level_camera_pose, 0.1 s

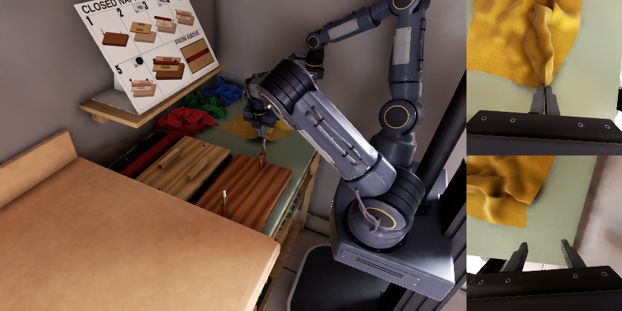R 319 581 1174, 0 100 0, 26 0 97, 60. L 114 621 941, 15 94 30, 89 0 -45, 3. Base. Camera 680, 1 61 79, 100 -1 0
R580645544500600500526500597060 L529655485515594530589500455003 B500500500

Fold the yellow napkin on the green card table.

R579646542500600500541500591057 L529655485515594530589500455005
